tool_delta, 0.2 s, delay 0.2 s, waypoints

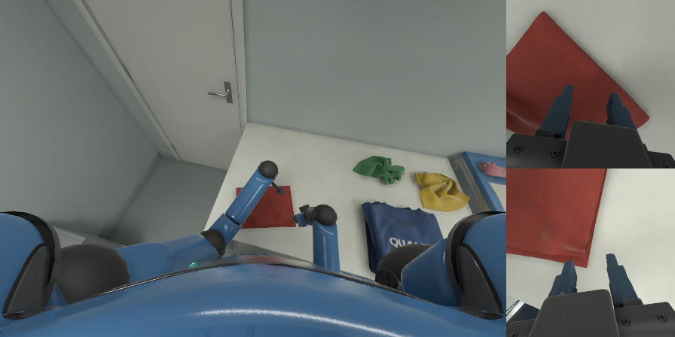R 214 766 229, -9 96 27, 92 -2 39, 42. L 42 752 381, -6 98 21, 80 -8 59, 47. Base. Head 0 57. Camera 1652, 0 84 54, 100 0 0

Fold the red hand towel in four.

R501498508502501516500 L480546508502504525496 B500500500 E501500
